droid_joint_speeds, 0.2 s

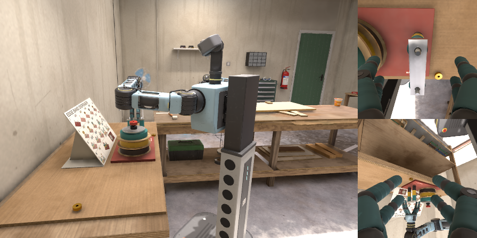R joints 67 97 -60 107 -45 83 17, 388 -334 1023, 7 67 -74, -99 11 0, 46, tips 19 -31 131, 19 31 131, -19 30 131, -19 -31 131. L joints 94 41 -84 95 -86 98 9, 493 166 984, 0 0 -100, 71 -71 0, 112, tips 19 66 131, 19 -65 131, -19 -65 131, -19 65 131. Torso joints 651. Base. Camera -480 1018 1322, 58 -77 -26, -80 -60 2

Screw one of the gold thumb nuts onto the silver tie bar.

[0.00, 0.00, 0.00, 0.00, 0.00, 0.00, 0.00, 0.59, 0.000, 0.000, 0.000, 0.000, 0.000, 0.000, 0.000, 0.000, 0.000, 0.000, 0.000, 0.000, 0.18, 0.01, 0.11, -0.04, 0.13, 0.23, 0.03, 0.19, 0.000, -0.031, -0.001, 0.000, 0.030, 0.000, 0.000, 0.030, 0.000, 0.000, -0.030, 0.000, 0.000, 0.000, 0.000, 0.00]
